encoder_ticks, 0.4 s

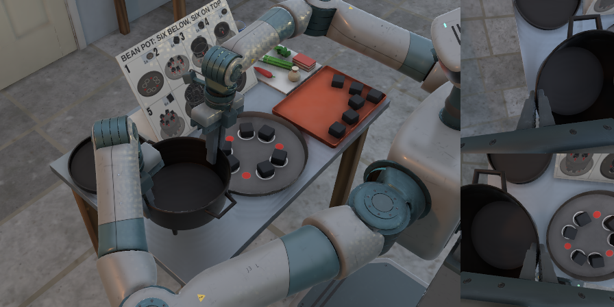R joints 101 -8 -86 87 -81 85 -84, 493 226 149, 0 13 -99, -1 -99 -13, 6. L joints 97 75 -82 112 104 -99 39, 493 441 148, -1 -13 -99, 0 -99 13, 6. Torso joints 570. Base. Camera -74 797 1040, 45 -50 -74, -74 -67 0
3194,1962,1068,3035,1130,3018,1088,6,3152,2898,1120,3319,3226,920,2495,6,570,0,0,2048

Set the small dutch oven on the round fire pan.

3193,2110,1077,3188,1139,3026,1089,0,3166,2797,1115,3386,3242,954,2659,0,571,0,0,2048
